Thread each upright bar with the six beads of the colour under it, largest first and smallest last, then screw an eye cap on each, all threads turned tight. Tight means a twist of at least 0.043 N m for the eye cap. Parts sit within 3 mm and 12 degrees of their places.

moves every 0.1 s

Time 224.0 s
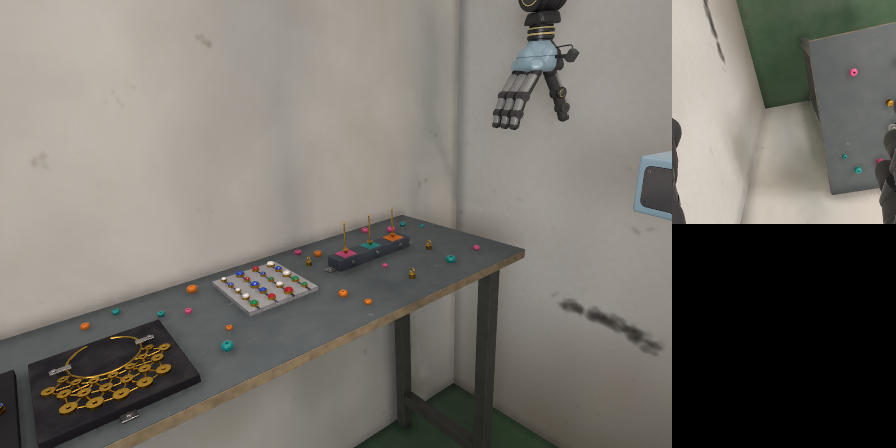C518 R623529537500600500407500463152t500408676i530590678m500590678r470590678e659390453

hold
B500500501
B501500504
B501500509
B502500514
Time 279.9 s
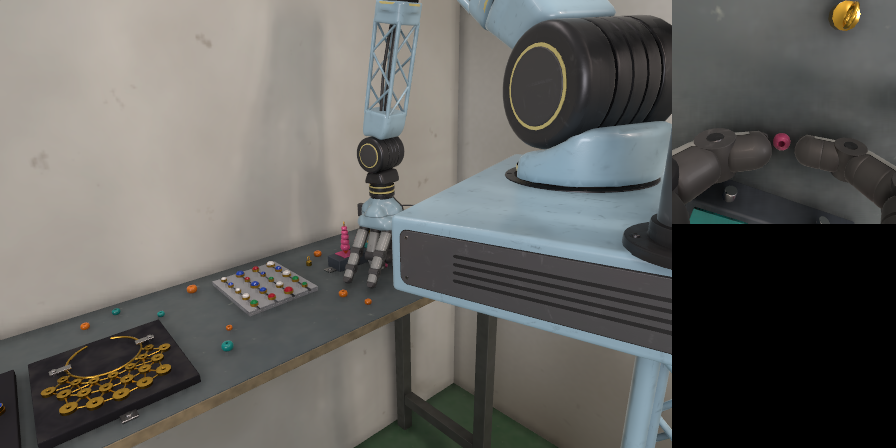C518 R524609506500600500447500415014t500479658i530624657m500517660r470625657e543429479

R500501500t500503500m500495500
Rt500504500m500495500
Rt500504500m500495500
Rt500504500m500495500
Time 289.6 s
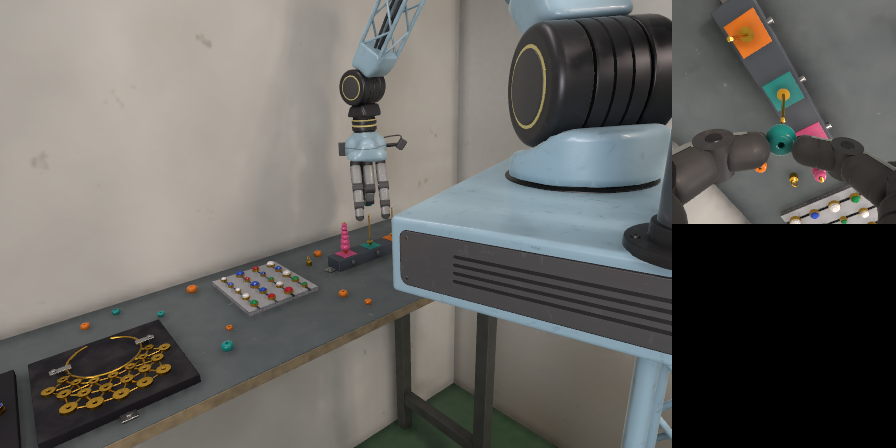C518 R516574525500600500506500400015t500478658i530594676m500516661r470594676e565414471

R501514499
R501512500
R499509500
R500507499
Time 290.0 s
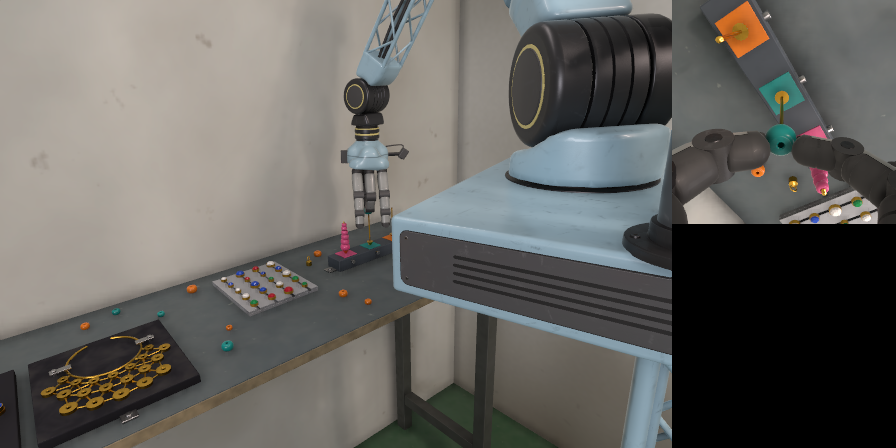C518 R516579525497600499506499400015t500478658i530594676m500516661r470594676e567418474

R501505500
R500507500
R499514500
R500523500
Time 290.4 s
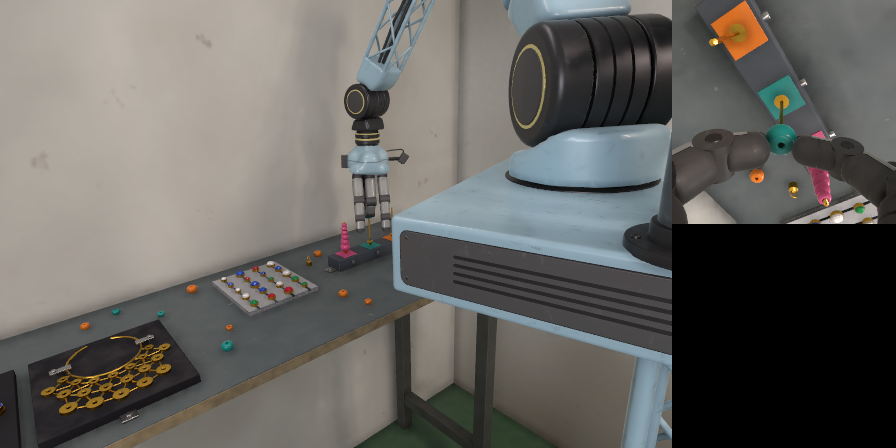C518 R516582525497600499506499400015t500478658i530594676m500516661r470594676e566420476

R500530500
R500533500
R499528500
R500519500
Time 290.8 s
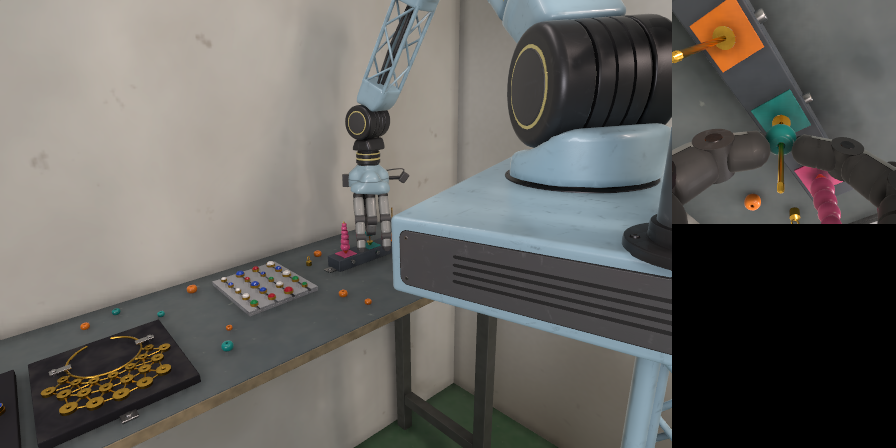C518 R516593525497600498506499400015t500478658i530594676m500516661r470594676e562427482

R500509500
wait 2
R500500500
hold
Rt500502499m500496498
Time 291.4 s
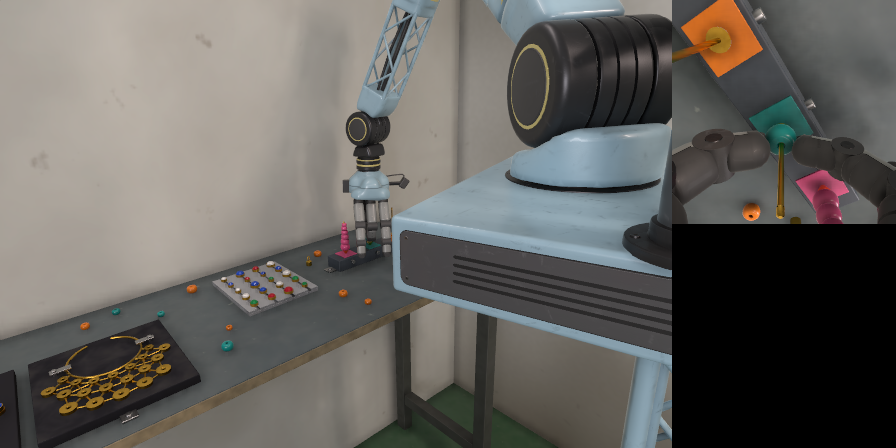C518 R516597525497600499506499400015t500478658i530594676m500516661r470594676e561429483

R500501500t500499500m500499500
Rm500501500
R500499500
R500493500t500498500i500504498m500503500r500504498
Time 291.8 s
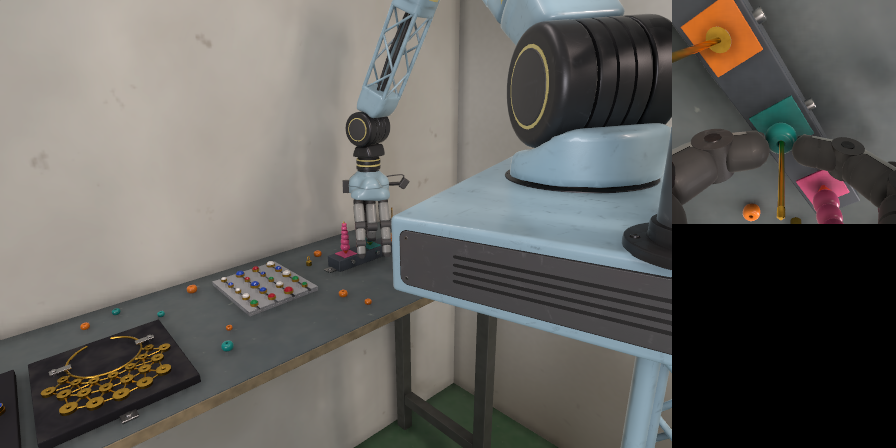C518 R516597525497600499506499400016t500477658i530594676m500516661r470594676e561429483

R500486500t500496500i500514493m500506500r500514493
R500473500t500493500i500517491m500509500r500517491
R500457499t500493500i500516490m500509500r500520488
R493452491500499500500t500496500i500516489r500517488
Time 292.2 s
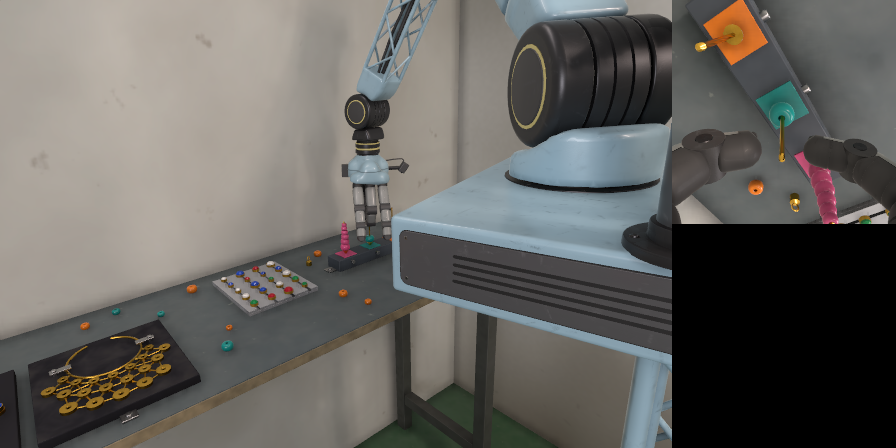C518 R516587525497600499506499400029t500472658i530610668m500524661r470610668e564422478

R482461476500497500500t500499500i500513490r500513490
R470478462499496500500r500508493
R464491456499495499500i500505496m500500499
R464499454500495499500r500502498
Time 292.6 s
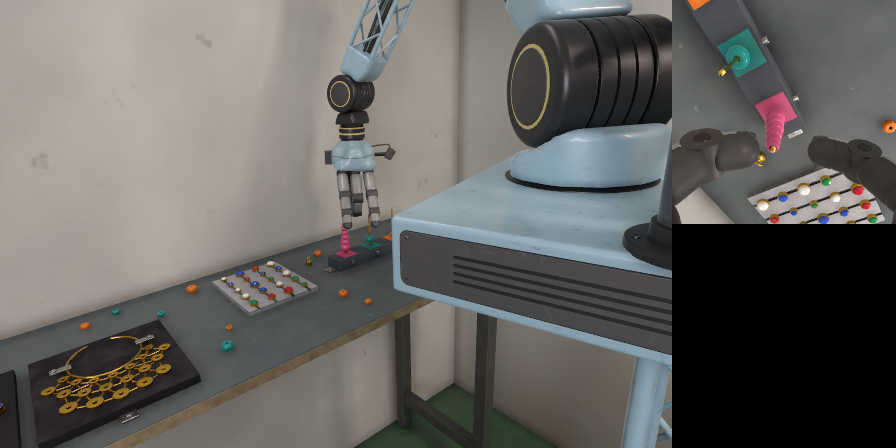C518 R505576510498600499512499401033t500471658i530624658m500527660r470623658e561413469

R463504453500494500500i500502499
R463507453500494500500
R464509454499494500500r500501500
R464510455500494499500
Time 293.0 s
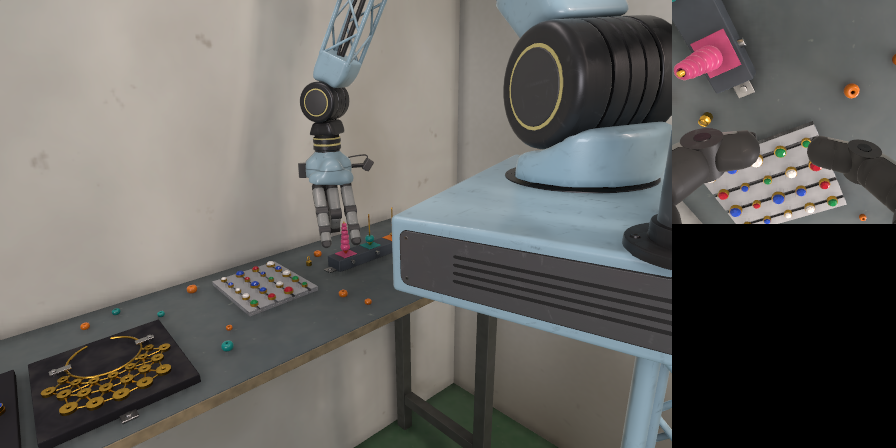C518 R491579490498600499520500402033t500471658i530623658m500527660r470625656e547410463

R464511454500494499500i500501499
R464511454500493500500e458501486
R464512455500493500500i500502498
R465513455500493500500
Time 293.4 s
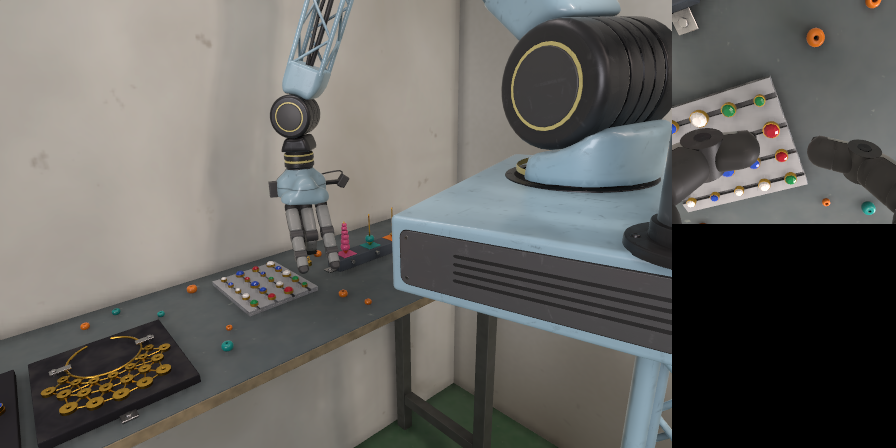C518 R478583472499600500529500404033t500471658i530623659m500527660r470625657e531410457

R464515455500494500500
R465515455500494500500
R465516455500494500500
R465516455500494499500
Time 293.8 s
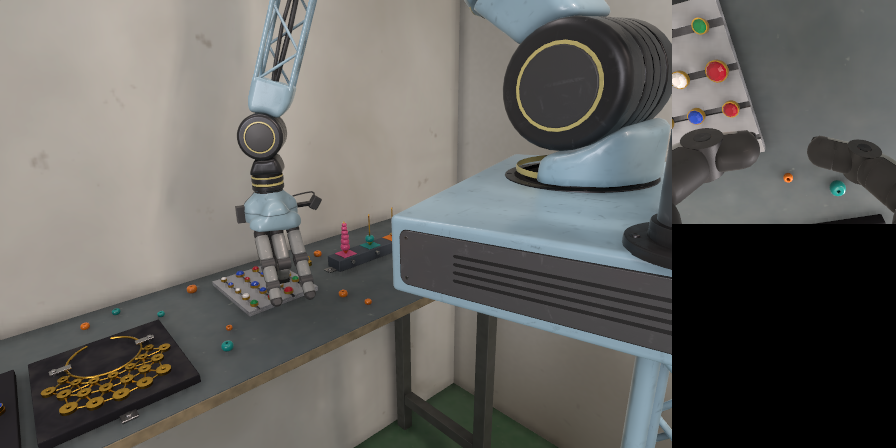C518 R466589456499600500536500407033t500471658i530623659m500527660r470625657e514414449

R465518456500494499500
R465519456500494500500
R466520456500494500500
R470520460500495500500
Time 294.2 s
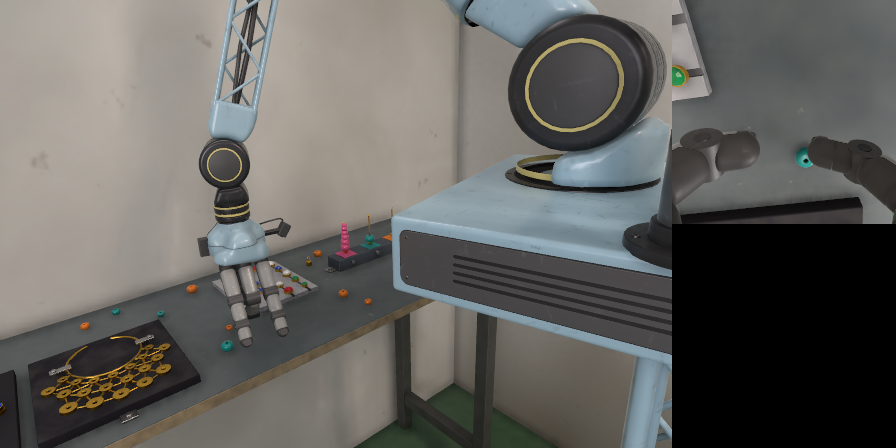C518 R453596437500600500543500410033t500471658i530623659m500527660r470625657e496420439

R475518468500496500500
R482516478
R489513486
R495509493500499501500
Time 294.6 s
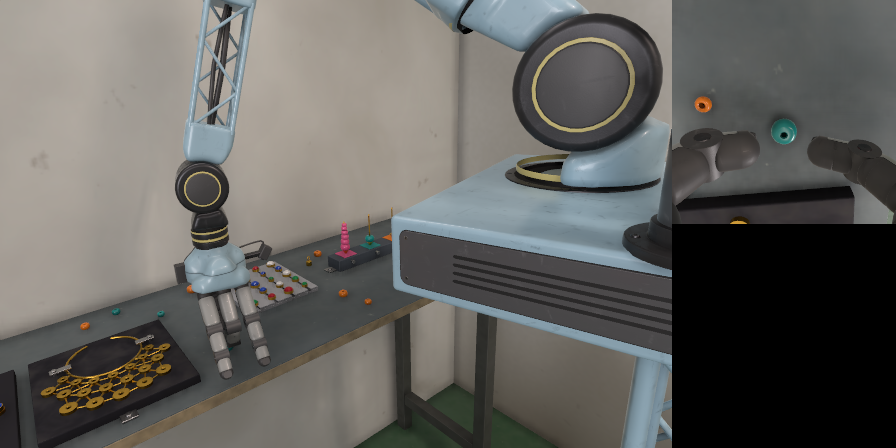C518 R445604427501600500546500411033t500471658i530623659m500527660r470625657e486426433

R498504497
hold
hold
hold
R501505501t500504500i500502498m500497500
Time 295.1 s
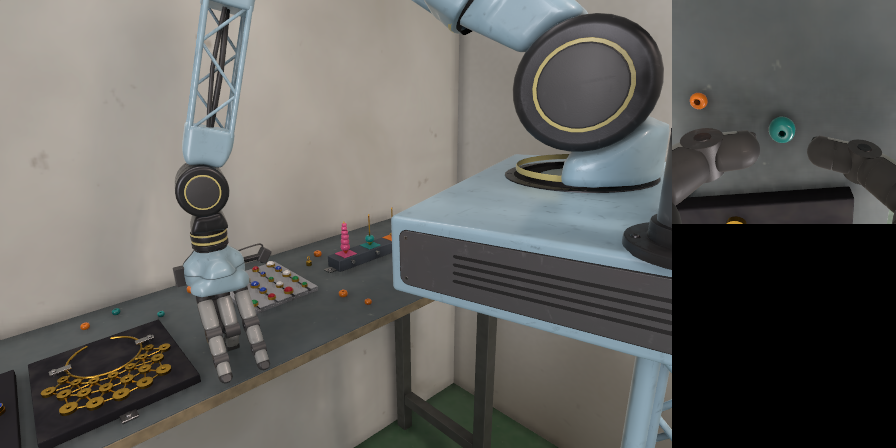C518 R445604426500600500547500412033t500471658i530623659m500527660r470625657e485426432

R502511501t500505500m500495500
R501512500
R500508500t500504500m500495500
R500503500500500500500m500495500
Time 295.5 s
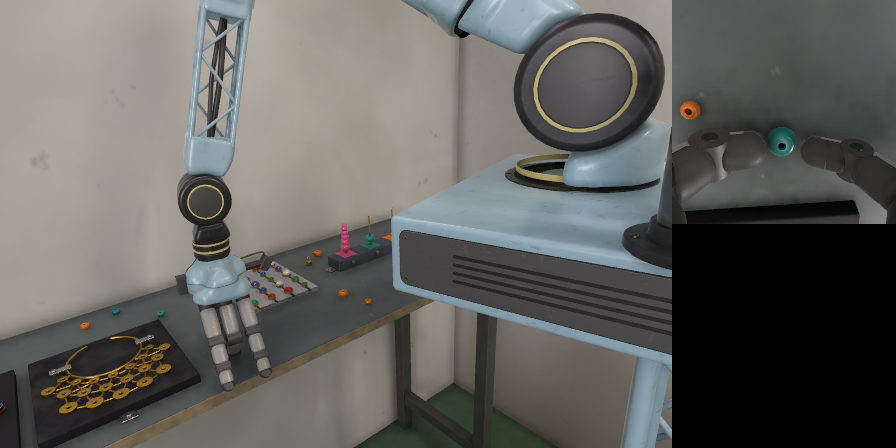C518 R445608426500600500547500412022t500476658i530622660m500521660r470625657e482429432

Rt500503500m500495500
Rt500503499m500495500
R500500500t500504499m500495500
Rt500504500m500495501
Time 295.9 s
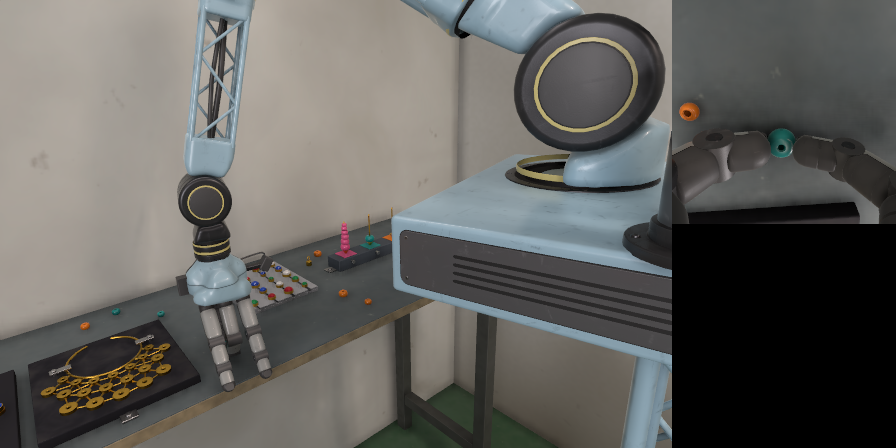C518 R445609426500600500547500412015t500478658i530622660m500516660r470625657e482430432

Rt500501500m500499500
Rt500500499i500502498m500498498r500499501
R501496501t500501498i500499501m500495497r500496504
R502489503i500496504r500493506
R510481512500501500500t500503499i500494505m500495498r500492507
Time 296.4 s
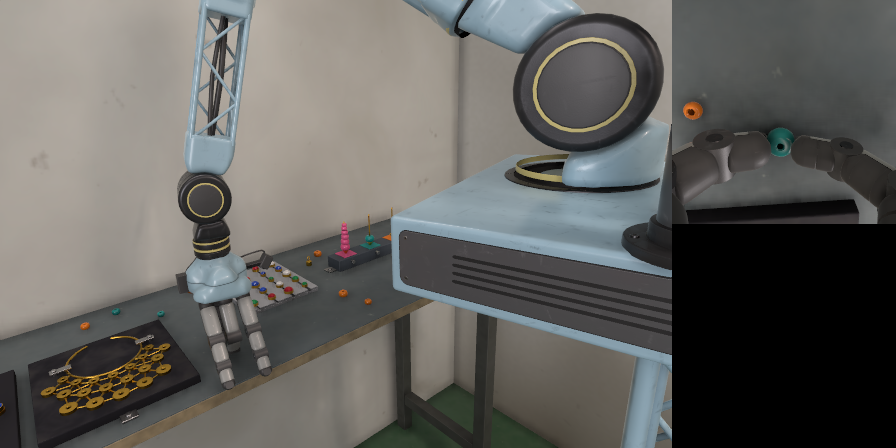C518 R445607427500600500547500412013t500478658i530620661m500515660r470621660e484428432

R521477526500503500500t500504499i500493506m500495498r500492506
R530477538500504500500i500492506r500492506
R534479543500505500500t500505498m500494498r500492506
R535481544500506500500i500494504r500492505e541484525
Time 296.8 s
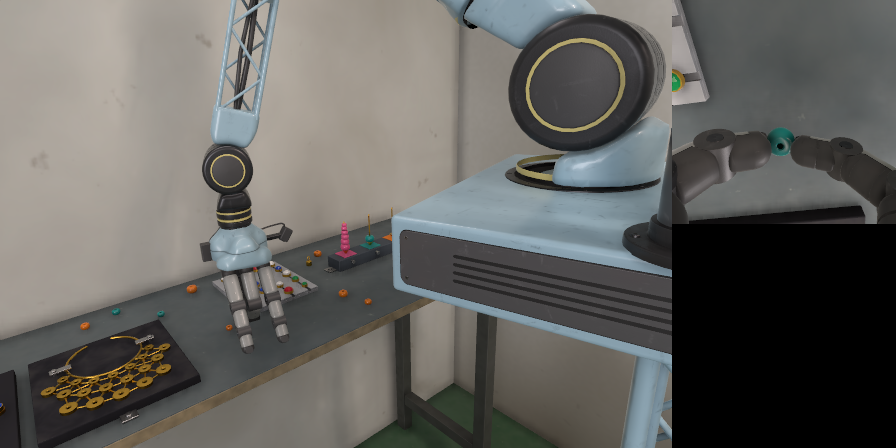C518 R455598440500600500543500410013t500479658i530612668m500515660r470612667e497420441

R534482544500506500500e542486523
R534482544500506500500i500496503r500497502e543487522
R534482543500506499500i500496503r500495503e543488521
R534482544500506499500e543489519
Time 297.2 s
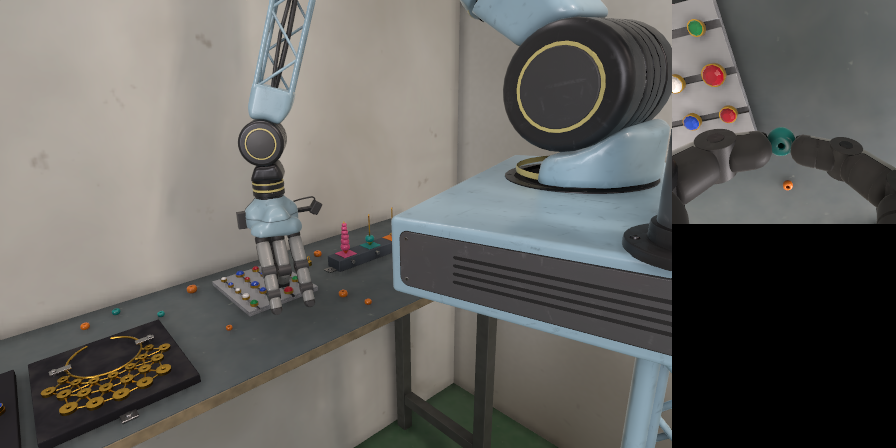C518 R468591458500600500535500406013t500479658i530607671m500515661r470606671e514415450

R534483543500506500500t500504498i500501499r500497501e542491518
R535484544500507500500r500498501e542492516
R535484544500507500500r500498501e541493514
R535485544500506500500i500503498r500496502e540495512
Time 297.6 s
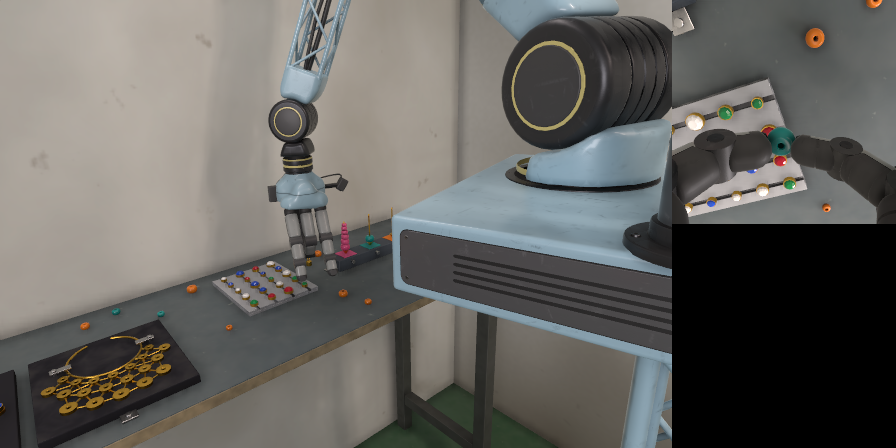C518 R481584476500600500526500404013t500479658i530604673m500515661r470602674e531411458

R534485544500506500500
R535485544500507500500
R535485544500507500500
R535486544500506500500m500493496r500498501
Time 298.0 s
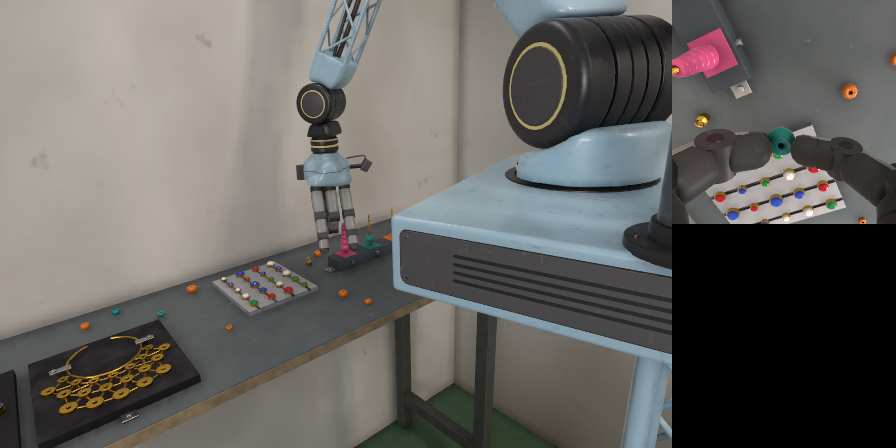C518 R494578494500600500517500402013t500479658i530604673m500515661r470598675e546410463

R535487544500505499500
R535488545500505499500
R534489545501506500500
R532492541501505500500
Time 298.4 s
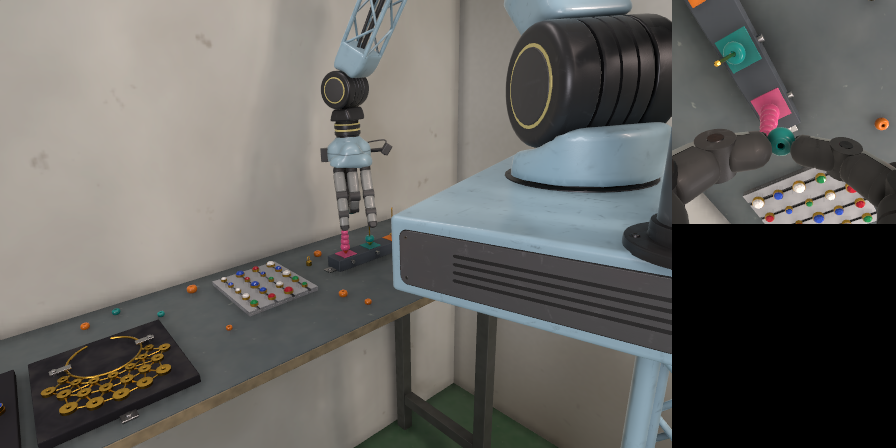C518 R507573512500600500510500401013t500479658i530604673m500515660r470597676e559411466

R528495534501504500500
R520499525
R513503516500502500500
R507504509
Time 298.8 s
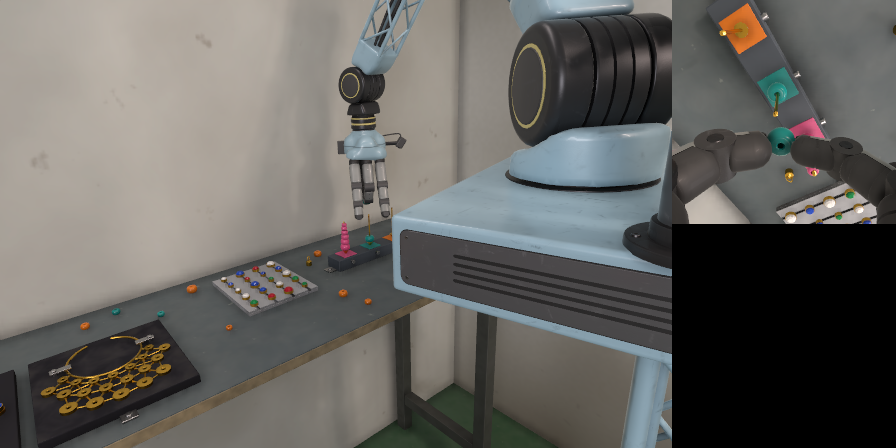C518 R515572523500600500506500400013t500479658i530604673m500515660r470597676e566413470

R503503504
hold
hold
hold
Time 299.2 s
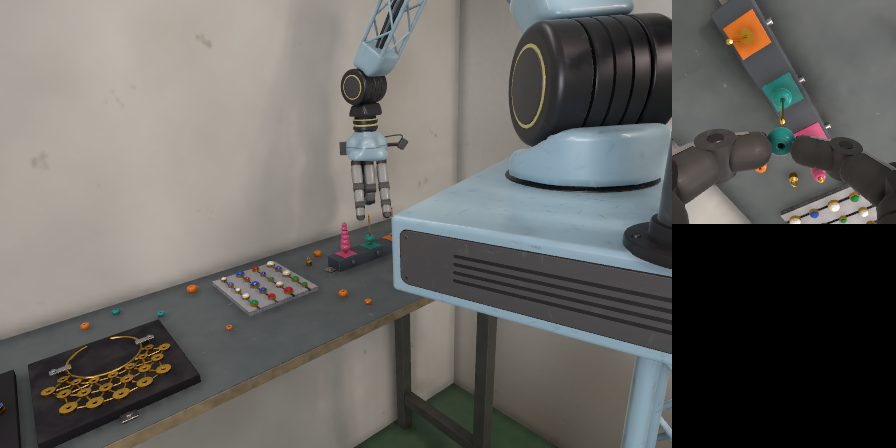C518 R517573525500600500506500400013t500479658i530604673m500515660r470597676e566414470

R499507500
R499513499
R499515499
R500512500
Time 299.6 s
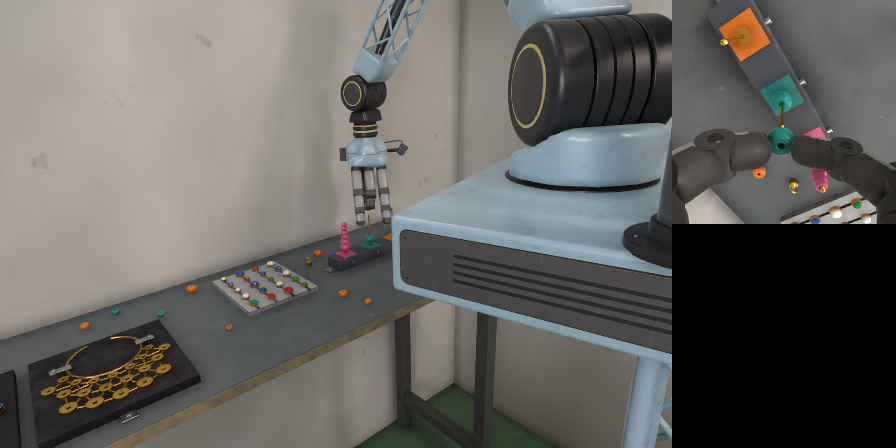C518 R516577525500600500506500400013t500479658i530604673m500515660r470597676e565416472

R500508500
R500506500
R500506500
R500507499
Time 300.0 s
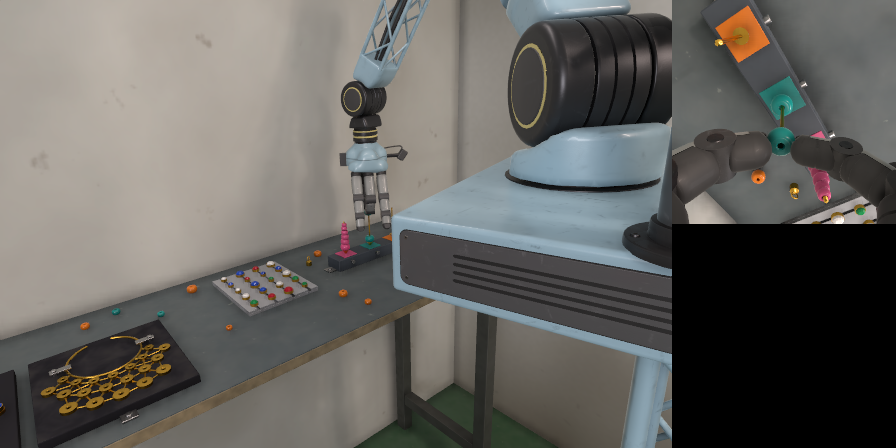C518 R516580525500600500506500400013t500479658i530604673m500515660r470597676e564418474

R500512500
R500517500
R500523500
R500525500
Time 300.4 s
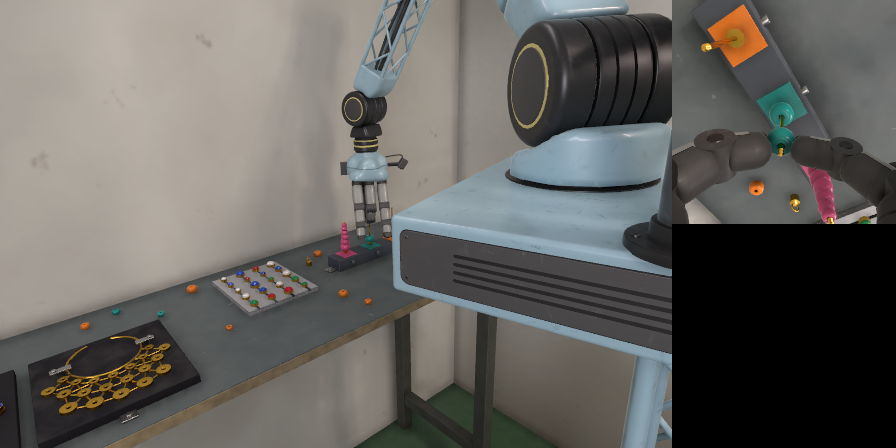C518 R516586525500600500506500400013t500479658i530604673m500515660r470597676e562422477

R500521500
R500515500
R500507500
hold
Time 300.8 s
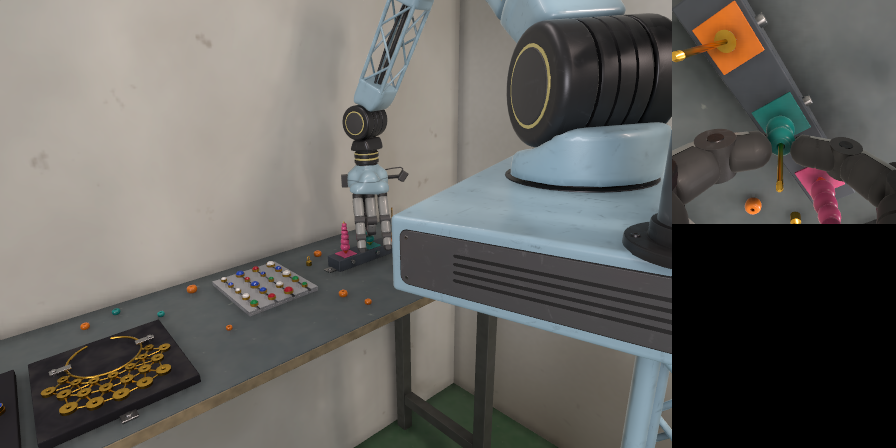C518 R516593525500600500506500400013t500479658i530604673m500515660r470597676e560426481

hold
hold
R500501500t500502499i500502499m500497498
Rt500499500i500501500m500499500
R500500500m500501500
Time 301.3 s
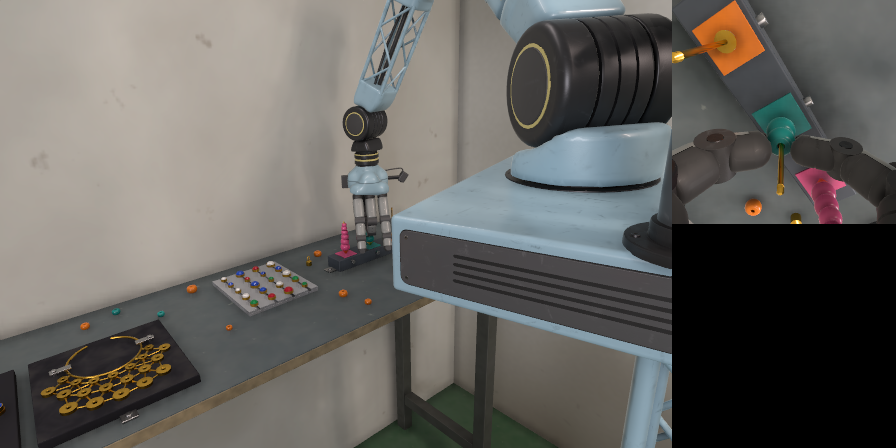C518 R517593525500600500506500400013t500479658i530605672m500515660r470597676e560426481

R500497500i500499500
R500490500t500498500m500502500
R500480500t500497500i500507495m500505500r500509495
R502464503500503500500t500494500i500512492m500508500r500516490
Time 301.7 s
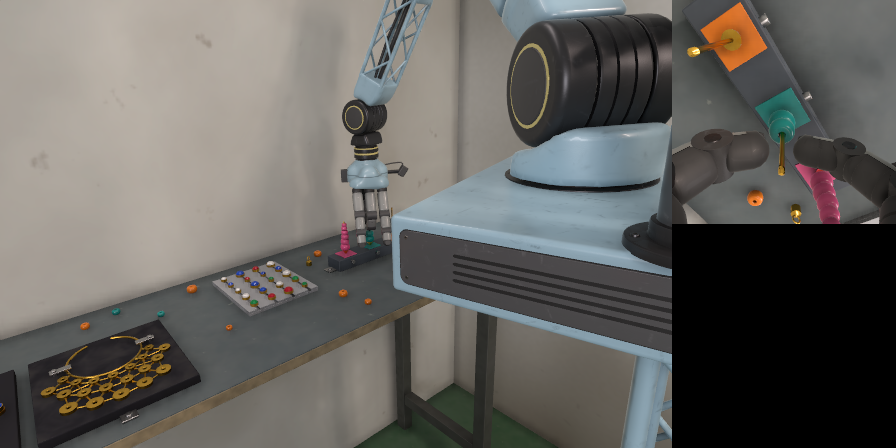C518 R516590525500600500506500400016t500477658i530600675m500517660r470598675e561424479

R505454508500507500500t500493500i500520486m500509500r500520487
R514463524500513500500t500495500r500516489
R522483540500519500500t500498500i500511492r500512491
R528503551499523500500r500508493
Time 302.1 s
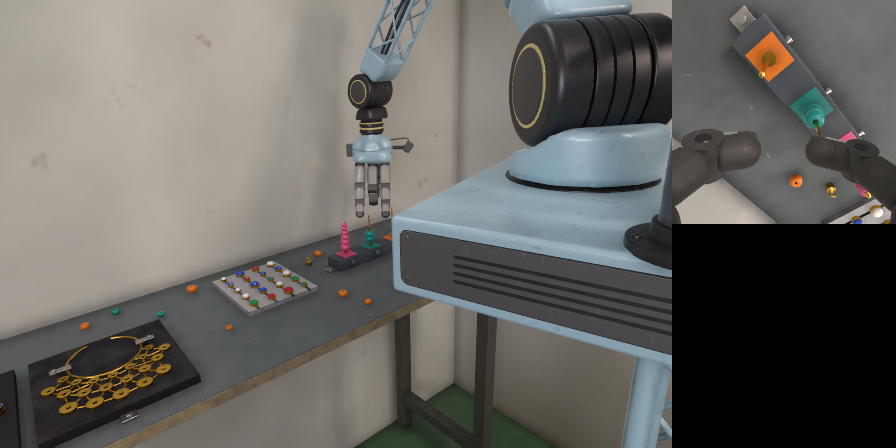C518 R522576536500600500485500401031t500472658i530616664m500526660r470620661e566418474

R529513552499525500500i500505496r500506495
R529519550500526500500i500505496e500528523
R527523549501527500500i500505495e498530523
R526526548501527500500i500505495
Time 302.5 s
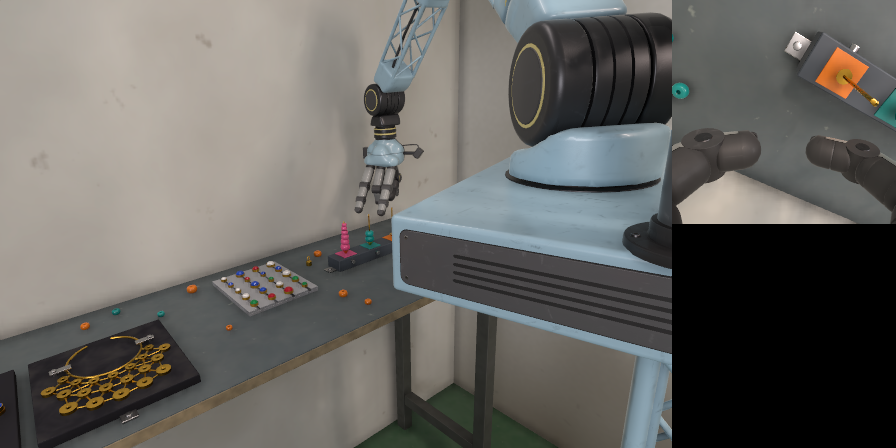C518 R532584557500600499451499413031t500472658i530620661m500526660r470625657e568429484

R527528547501527500500i500505496
R527530546501526500500i500503497
R524531543501524500500i500505496
R520530536501519499500i500502498
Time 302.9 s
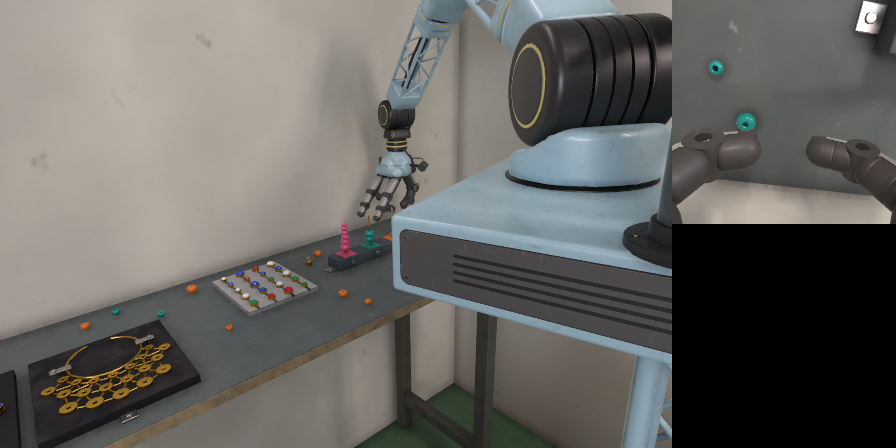C518 R542596575500600499424499435031t500472658i530624658m500526660r470625657e568445494

R515526527501514499500
R508520517501509500500
R504515509501506500500
R502509503
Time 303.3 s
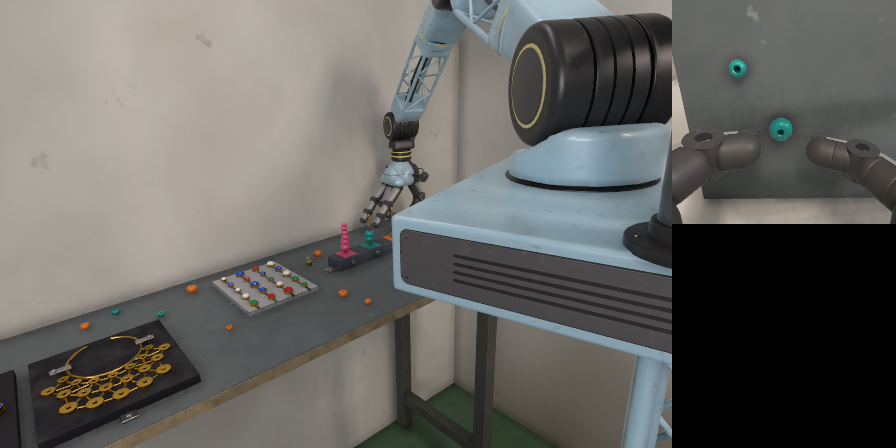C518 R545603581500600499417499445031t500472658i530624657m500526660r470625657e568456499

hold
hold
hold
hold
R500506500t500504500m500496500
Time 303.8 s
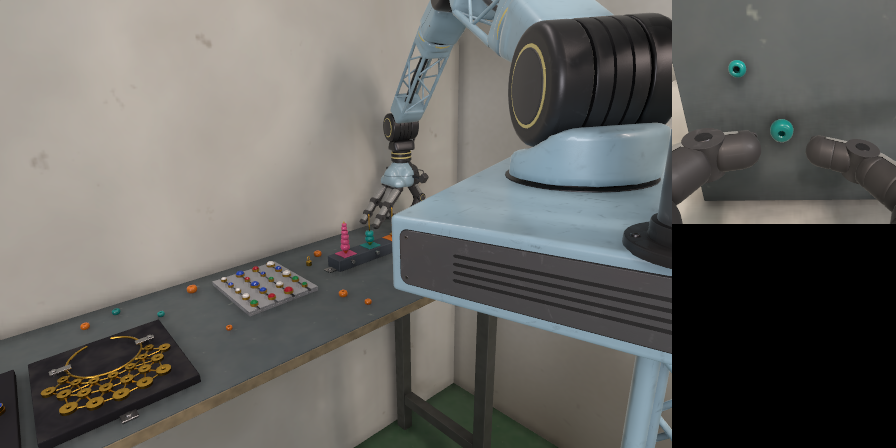C518 R545604581500600500416500445031t500472658i530625657m500526660r470625657e567457499

R500512501t500505500m500495500
R500514501t500505500m500495500
R500510501501500500500t500504500m500495500
R500504499t500503500m500495500
